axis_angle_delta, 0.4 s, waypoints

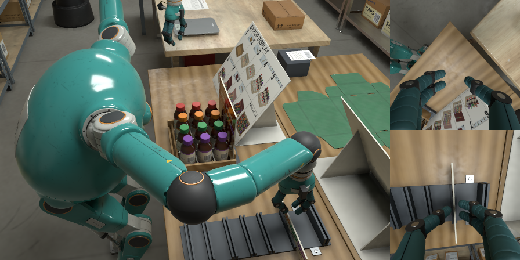R 526 -388 85, 9 0 -100, 100 0 9, 13, tips 0 -16 145, 12 15 147, -12 15 146. L 313 395 193, 1 0 -100, 75 66 0, 35, tips 0 26 146, 12 -26 147, -12 -25 146. Base. Camera 171 -882 856, 13 73 -67, 99 -16 1

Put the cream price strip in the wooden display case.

right position: 0.1 -2.0 -3.5; rotation: 0.20 -0.43 -0.88 0.1; gripper: 0.4; thumb: 0.0 0.5 0.0; index: 0.0 -0.5 0.0; middle: 0.0 -0.4 0.0
left position: 0.0 0.0 0.0; gripper: 3.5; thumb: 0.0 0.0 0.0; index: 0.0 0.0 0.0; middle: 0.0 0.1 0.0
